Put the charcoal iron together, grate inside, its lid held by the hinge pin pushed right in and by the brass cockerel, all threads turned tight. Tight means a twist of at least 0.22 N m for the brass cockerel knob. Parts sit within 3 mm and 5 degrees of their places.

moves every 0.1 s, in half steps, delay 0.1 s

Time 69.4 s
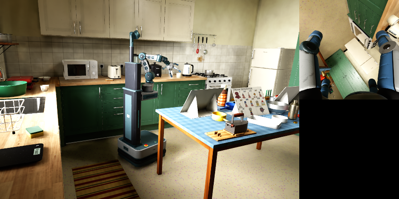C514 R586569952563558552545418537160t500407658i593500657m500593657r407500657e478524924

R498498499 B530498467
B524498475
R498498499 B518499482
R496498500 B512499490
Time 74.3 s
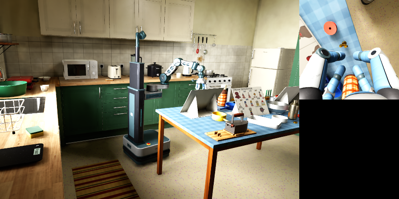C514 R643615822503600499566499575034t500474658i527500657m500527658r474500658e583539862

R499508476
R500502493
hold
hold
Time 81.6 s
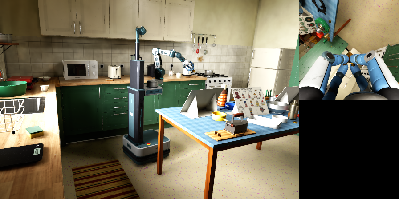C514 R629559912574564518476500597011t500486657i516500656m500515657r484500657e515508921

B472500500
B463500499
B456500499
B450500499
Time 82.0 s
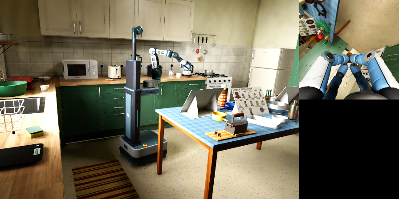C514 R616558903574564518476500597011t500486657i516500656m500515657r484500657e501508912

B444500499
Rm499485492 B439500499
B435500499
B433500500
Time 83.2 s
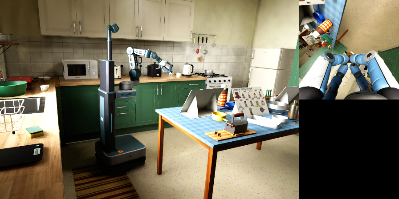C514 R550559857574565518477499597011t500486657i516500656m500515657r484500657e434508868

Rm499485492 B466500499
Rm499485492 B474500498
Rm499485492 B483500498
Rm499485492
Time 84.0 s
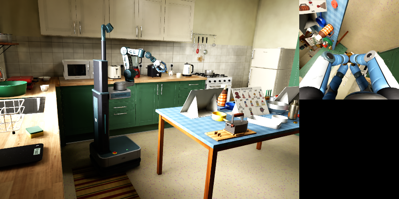C514 R539558849575564516479500598011t500486657i516500656m500515657r484500657e424508861

Rm499485492 B500500477
Rm499485492 B500500472
Rm499485492 B500500467
Rm499485492 B500500462
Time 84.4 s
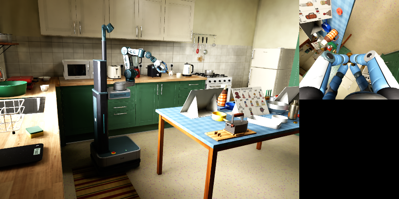C514 R540558838576564510487500599011t500486657i516500656m500515657r484500657e428508859

R509506486m499485492 B500500457
Rm498485492 B500500453
Rm498485492 B500500448
Rm498485492 B500500444
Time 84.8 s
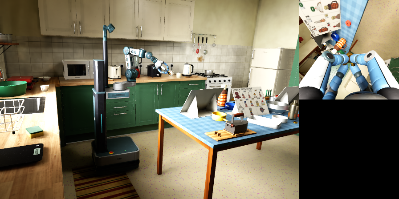C514 R544559815576564499501500600011t500486657i516500656m500515657r484500657e437507851

Rm498485492 B500500441
Rm498485492 B500500437
Rm498485492 B500500433
Rm498485492 B500500430
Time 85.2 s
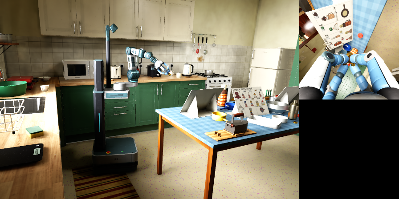C514 R540558788575564484521500598011t500486657i516500656m500515657r484500657e443507844

Rm498485492 B500500427
R499500494500502500500m498485492 B500500424
Rm498485492 B500500422
Rm498485492 B500500421
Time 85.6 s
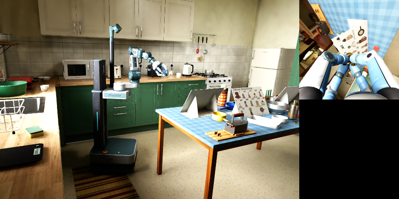C514 R531558755569564466544500590011t500486657i516500656m500515657r484500657e449507832

R500502496m498485492 B500500419
Rm498485492 B500500417
Rm498485492 B500500416
Rm498485492 B500500415
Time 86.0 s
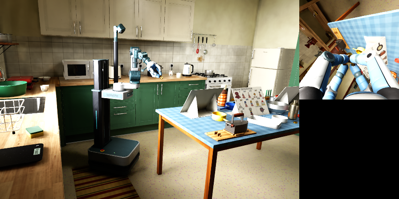C514 R512558724558564450565500576011t500486657i516500656m500515657r484500657e453507819

Ri488499494m498485492 B500500415
R498502496i488499494m498485492 B500500415
Ri488499494m498485492 B500500416
Ri489499494m498485492 B500500417
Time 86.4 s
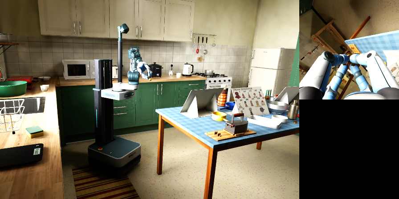C514 R485558697543564437583500556011t500486657i516500656m500515657r484500657e453507804

Ri489499494m498485492 B500500419
Ri488499494m498485492 B500500420
Ri488499495m498485493r514499493 B500500422
Ri489499495m498485493r514499493 B500500424
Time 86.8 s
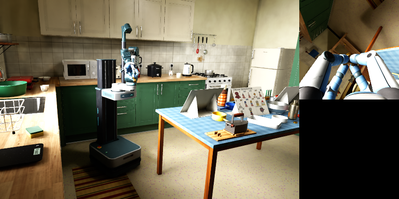C514 R454558679526564428594500534011t500486657i516500656m500515657r484500657e449507791

Ri488499494m498485492 B500500427
R498502499i488499494m498485491 B500500430
Ri488499494m498485491r514499492 B500500433
Ri488499494m498485492r514499492 B500500436
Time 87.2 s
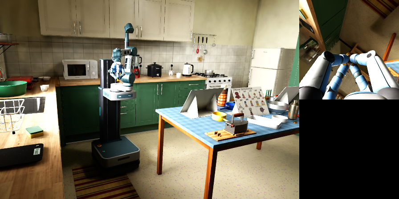C514 R423558671510564424599500513011t500486657i516500657m500515657r484500657e443507781

Ri488499494m498485492 B500500440
Ri488499494m498485492r514499493 B500500444
R498502499i488499494m498485492r514499493 B500500449
Ri488499494m498485492r514499493 B500500453
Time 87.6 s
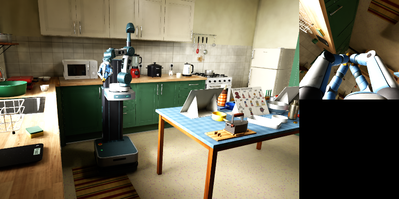C514 R398558669496564423600500495011t500486657i516500657m500515657r484500657e437507774

Ri488499494m498485492 B500500457
R498502499i488499494m498485492 B500500462
Ri488499494m498485492 B500500467
Ri488499494m498485492 B500500472
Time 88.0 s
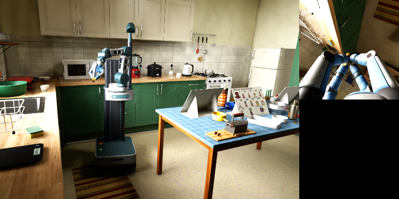C514 R381558670487564424599500483011t500486657i516500657m500515657r484500657e432507769

R498502499i488499494m498485492 B500500477
Ri488499494m498485492 B500500483
R501502498500498500500i488499494m498485492r514499492 B500500488
Ri488499494m498485492r514499492 B500500493
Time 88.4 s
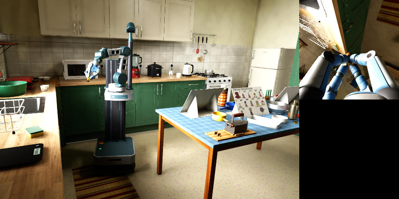C514 R373558671483564425598500478011t500486657i516500657m500515657r484500657e430507768

Ri488499494m498485492r514499492
Ri488499494m498485492r514499493
Ri488499494m498485492r514499493
Ri488499494m498485492r514499493
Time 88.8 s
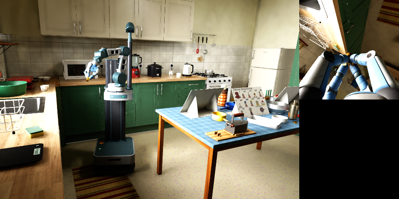C514 R373558671483564425598500478011t500486657i516500657m500515657r484500657e430507768

Ri488499494m498485492r514499493
Ri488499494m498485492r514499493
Ri488499494m498485492r514499493
Ri488499494m498485492r514499493
Ri488499494m498485492r514499493
Ri488499494m498485492r514499493
Ri488499494m498485492r514499493
Ri488499494m498485492r514499493 B502500501
Ri488499494m498485492r514499493 B506500504
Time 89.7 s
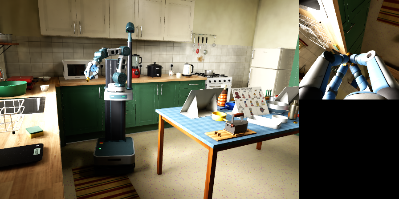C514 R372558671483564425598500478011t500486657i516500657m500515657r484500657e430507768

Ri488499494m498485492r514499493 B512500508
Ri488499494m498485492r514499493 B517500512
Ri488499494m498485492r514499493 B522500515
Ri488499494m498485492r514499493 B527500518
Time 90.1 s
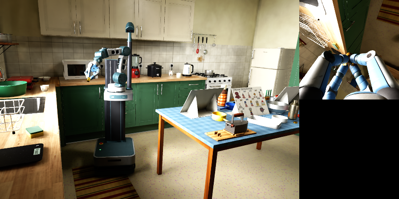C514 R377558665485564425598500481011t500486657i516500657m500515657r484500657e432507762

Ri488499494m498485492r514499492 B532501521
R502504494i488499494m498485492r514499492 B536501525
Ri488499494m498485492r514499493 B540501526
Ri488499494m498485492r514499493 B545501528
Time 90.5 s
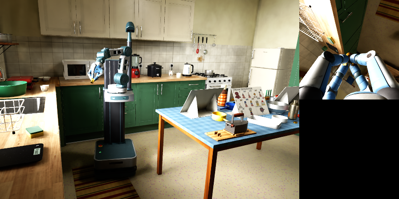C514 R390558649490564424599500488011t500486657i516500657m500515657r484500656e438507749

Ri488499494m498485492r514499493 B549501531
Ri488499494m498485492r514499493 B553502533
Ri488499494m498485492r514499493 B556502533
Ri488499494m498485492r514499493 B559502537
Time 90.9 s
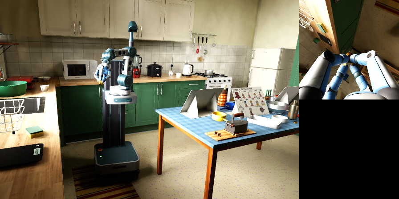C514 R410558626498564423600500497011t500486657i516500657m500515657r484500657e449507729

Ri488499494m498485492r514499493 B562502539
Ri488499494m498485492r514499493 B565503542
R498502499i488499494m498485492r514499493 B567503544
Ri488499494m498485492r514499493 B568503543
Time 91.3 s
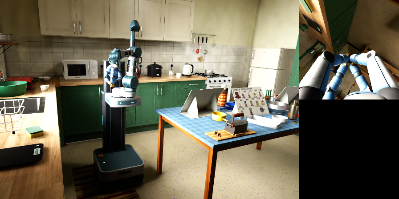C514 R439558601508564424599500510011t500486657i516500657m500515657r484500657e464507708

Ri488499494m498485492r514499493 B570503543
Ri488499494m498485492r514499493 B571503545
Ri488499494m498485492r514499493 B572503545
Ri488499494m498485492r514499493 B572503546
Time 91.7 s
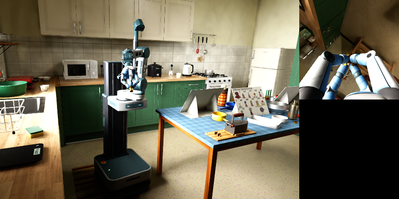C514 R474558578518564425597500523011t500486657i516500657m500515657r484500657e484507687

Ri488499494m498485492r514499493 B572504549
Ri488499494m498485492r514499493 B572504548
Ri488499494m498485492r514499493 B571504545
Ri488499494m498485492r514499493 B569504543
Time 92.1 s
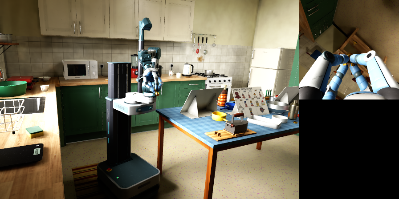C514 R515558559529564429593500538011t500486657i516500657m500515657r484500657e509508670

Ri488499494m498485492r514499493 B568504542
Ri488499494m498485492r514499493 B566503539
Ri488499494m498485492r514499493 B564503538
Ri488499494m498485492r514499493 B562503535
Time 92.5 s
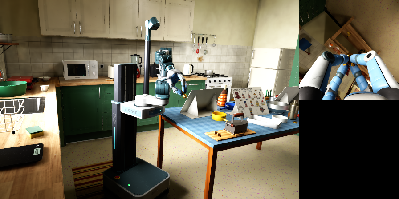C514 R553558548538564434587500550011t500486657i516500657m500515657r484500657e532507656

Ri488499494m498485492r514499493 B559502534
Ri488499494m498485492r515499493 B556502531
Ri488499494m498485492r515499493 B552502531
Ri488499494m498485492r514499493 B548502529
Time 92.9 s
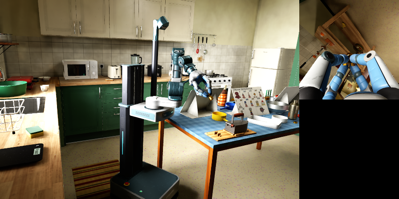C514 R587558541546564438580500560011t500486657i516500657m500515657r484500657e553507647

Ri488499494m498485492r514499492 B544501525
Ri488499494m498485492r514499492 B540501523
Ri488499494m498485492r514499492 B535501521
Ri488499494m498485492r514499492 B530501518
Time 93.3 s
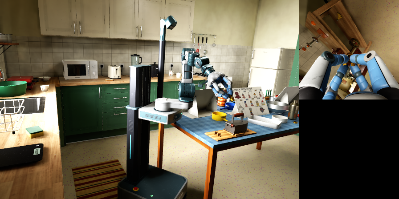C514 R614559539551564443575500566011t500486657i516500657m500515657r484500657e569508643

R492498502i488499494m498485492r514499493 B526501513
Ri488499494m498485492r514499493 B521501510
Ri488499494m498485492r514499493 B516500507
Ri488499494m497485492r514499493 B510500505
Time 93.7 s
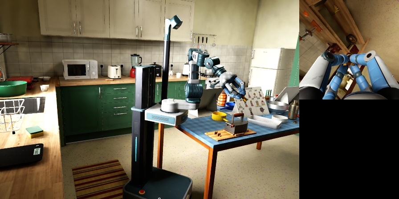C514 R628559538553564445572500570011t500486657i516500657m500515657r484500657e578508642

R493500503i488499494m497485492r515499492 B505500504
Ri488499494m497485492r515499492
Ri488499494m497485492r515499492
Rt499509496i488499494m497485492r515499493
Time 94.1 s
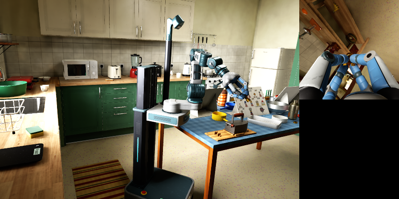C514 R630558539553564445572500570011t500486657i516500657m500515657r484500657e579508642

Rt499509496i488499494m497485492r515499493
Ri488499494m497485492r515499492
Rt499509495i488499494m497486492r515499492
Rt499509495i488499494m497486492r515499492
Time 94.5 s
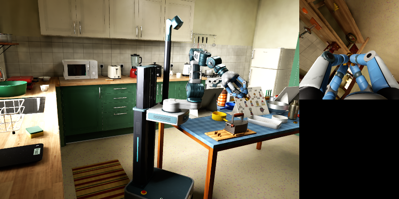C514 R630558540554564445571500570011t500485657i516500657m500515657r484500657e579507639

Rt499509495i488499494m497486492r514499492
Ri488499494m497486492r515499492
Rt499509496i488499494m497486492r514499492
R498502503500498500500t499509496i488499494m497486492r514499492
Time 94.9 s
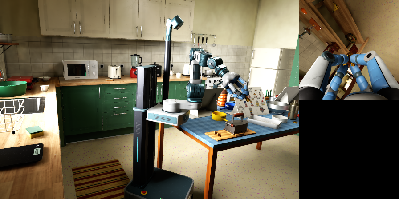C514 R630558539554564445571500570011t500485657i516500657m500515657r484500657e579507640

R509512515500492504500t499509496i488499494m497486492r514499492
R520522536499482509500t499509495i488499494m497486492r514499492
R534528566498470518500t499509495i488499494m497486492r514499492
R542532583497462524500t499509495i488499494m497486492r514499492
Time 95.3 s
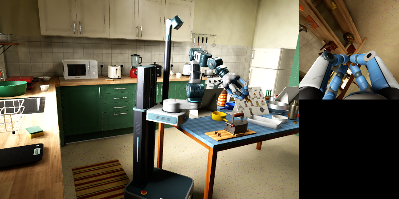C514 R634561545555567450564504577011t500485657i516500657m500515657r484500657e578508643

R546534588495456527500t499509496i488499494m497486493r515499493
R548536582494454529500t499509496i488499494m497486493r514499493
R547534579494452529500t499509496i488499494m497486493r514499493
R544532580492450531500t499509495i488499494m497485492r515499492
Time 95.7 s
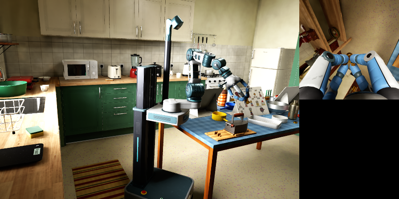C514 R644569565554576465533518592011t500485657i516500657m500515657r484500657e575508646

R541532578492450531500t499509495i488499494m497485492r515499492
R541532573494450529500t499509495i488499494m497486492r515499492
R542530572495448527500t499509496i488499494m497486492r515499492
R542530572493448526500t499509496i488499494m497486492r515499492
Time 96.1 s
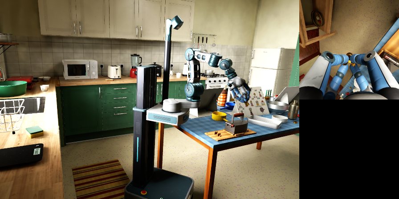C514 R654576582546586480492527596011t500486657i516500657m500515657r484500657e575507644

R541530573493448526500t499509496i488499494m497486492r515499492
R543530574493446526500t499509495i488499494m497486492r515499492
R543532574494446525500t499509495i488498494m497486492r515499492
R543532574495446523500t499509495i488498494m497486492r515499492e552506500
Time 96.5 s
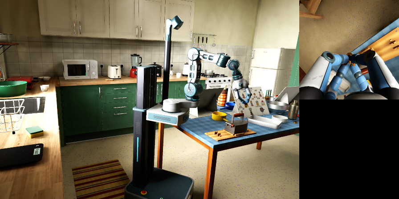C514 R663582599533594491450526582011t500486657i516500657m500515657r484500657e582506640

R544532577495446523500t499509496i488498494m497486493r515499492
R546534581495444523500t499509496i488498494m497486493r515499492
R548536585496444521500t499509496i488498494m497486493r515499492
R548536585496446521500t499509495i488498494m497486492r515499492
